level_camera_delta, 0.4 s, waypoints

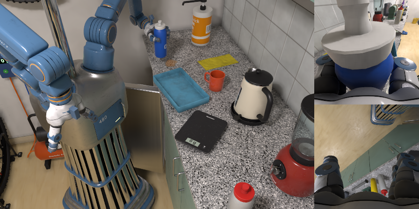R -262 563 536, 0 100 0, 56 0 83, 115, tips 0 -72 116, 15 70 117, -15 70 117. L 3 728 1390, 66 21 -72, -74 4 -67, 48, tips 0 35 115, 15 -34 117, -15 -36 117. Camera 1826, -2 66 75, 100 3 0

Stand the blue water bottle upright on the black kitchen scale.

R500500500 L566495373500516500485t500492498i500506499m500508499
